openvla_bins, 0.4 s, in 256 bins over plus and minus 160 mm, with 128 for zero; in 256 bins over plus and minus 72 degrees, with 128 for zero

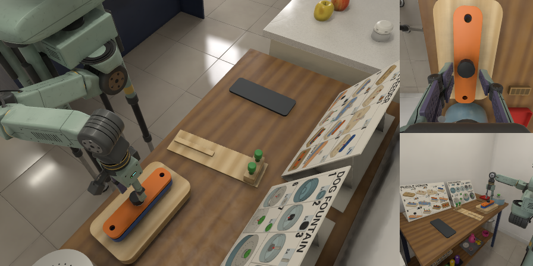R -171 146 788, 8 60 80, 80 44 -41, 46. Base. Camera 1689, -8 -60 -80

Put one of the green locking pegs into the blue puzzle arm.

175 97 111 128 128 128 81 128 128 128
